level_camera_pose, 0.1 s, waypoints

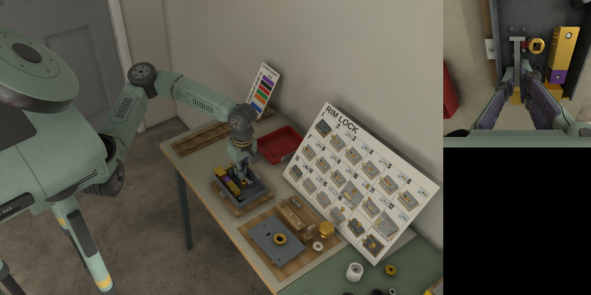R 53 1065 920, 1 100 -1, -83 0 -55, 7. Base. Camera 1106, -1 72 70, 100 1 0
R513766480501600499417500445007 B500500500

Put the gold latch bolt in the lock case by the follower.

R513766480500600500417500445018
